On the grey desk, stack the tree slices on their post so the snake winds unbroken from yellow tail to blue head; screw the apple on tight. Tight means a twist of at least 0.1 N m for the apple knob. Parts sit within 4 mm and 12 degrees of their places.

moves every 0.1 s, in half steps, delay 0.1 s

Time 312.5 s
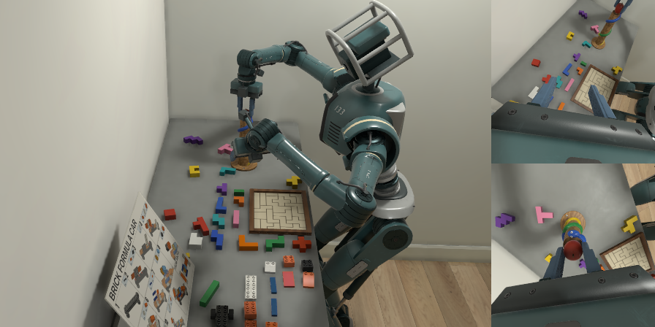C530 R507731738501600500592499461033e552689796 L505710622477571566595500533062e575700546

hold
R498500500500504500500
hold
hold
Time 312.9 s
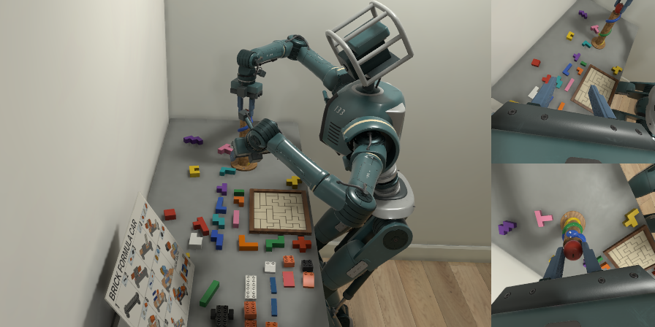C530 R507731738501600500588499453033e553682796 L505709622477571566595500533062e575701546

R498500500500498502509
hold
hold
hold
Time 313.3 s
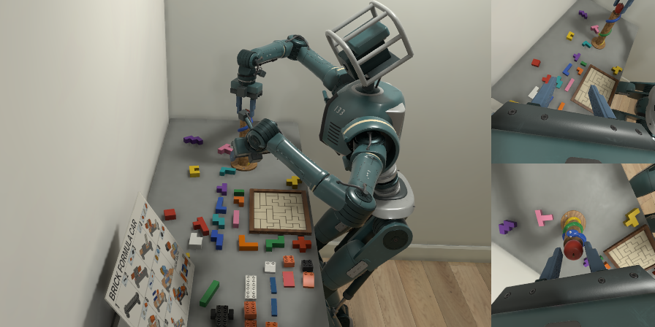C530 R506731738500600500589500453042e553682796 L505710622477571566595500533062e575701546

R500500500500488500500
R500500500500458500500
R500500500500428500500
R502500500500410500500e500500500
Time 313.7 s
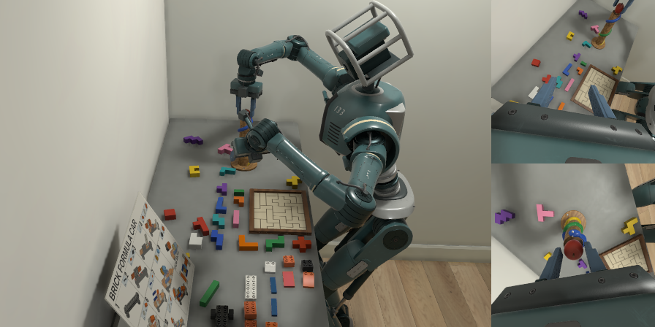C530 R506731738500600500596500474042e553683796 L505710622477571566595500533062e575701546

R502500500500402500500
R500500500500396500500
R500500500502394500500
R500500500502396500500
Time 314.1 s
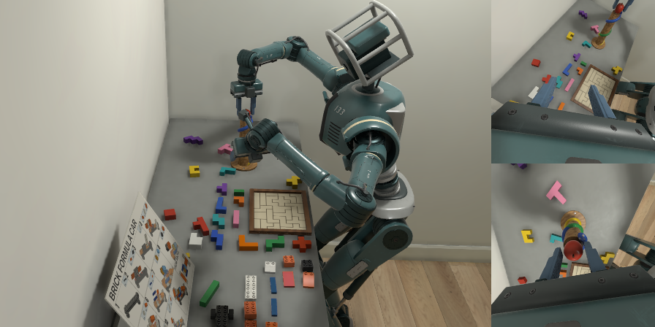C530 R507731738501600500588499547042e553684796 L505710622477571566595500533062e575700546

R500500500500398500500e498504500
R500500500500396500500
R500500500500398500500
R500502500500396500500
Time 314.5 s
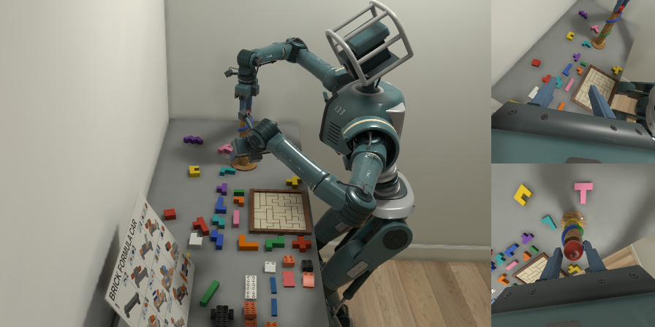C530 R507731738501600501531499595042e552685796 L505710622477571566595500533062e575700546

R500500500500394500500e500502500
R500500500500398500500
R500498500500396500500
R500500500500396500500
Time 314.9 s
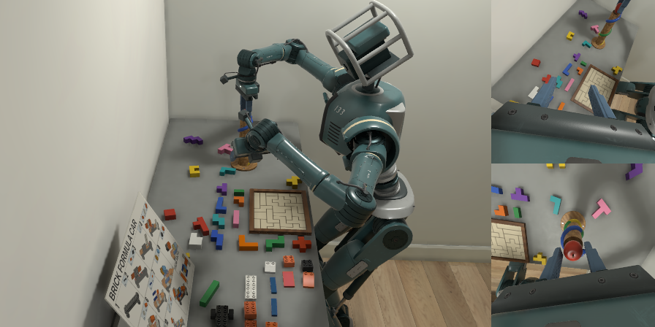C530 R507731738500600501454499589042e552687796 L505710622477571566595500533062e575700546

R500500500500396500500
R500500500500396500500e500502500
R500500500500396500500
R500500500500398500500
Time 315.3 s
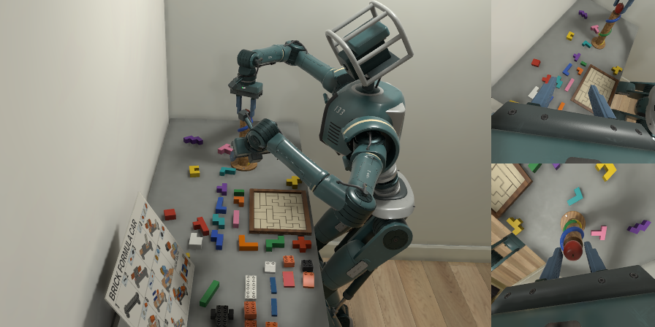C530 R507731738500600501405500531042e552688796 L505710622477571566595500533062e575700546

R500502500500396500500
R500500500500398500500
R500500500500396498500e498502500
R500500500500394500500
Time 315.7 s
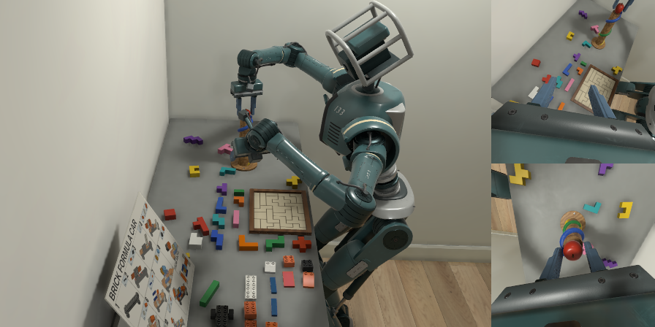C530 R507731738500600501411501455042e551690796 L505709622477571566595500533062e575701546

R500500500500394500500
R500500502500396500500
R498500500500396500500e500500500
R500500500500396500500
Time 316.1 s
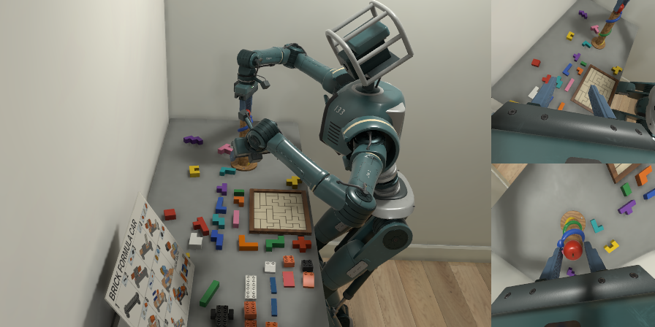C530 R506731738500600500469501405042e551691796 L505710622477571566595500533062e575700546

R500500500500396500500
R500500500500396500500
R500500500500408500500
R500500500500438500500
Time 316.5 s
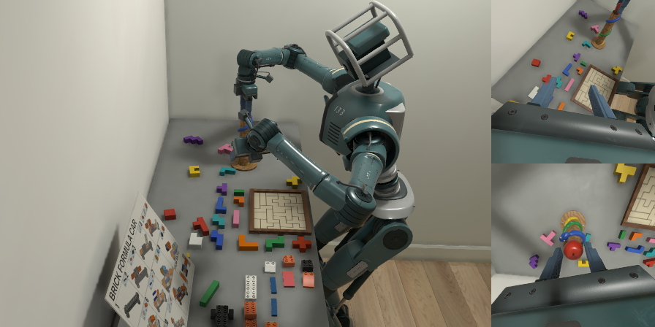C530 R506731738501600500544500410042e551692796 L505710622477571566595500533062e575701546

R500500500500464500500
R500500500500474500500
R500500500500476500500e502492500
R500500498502474500500e493518496
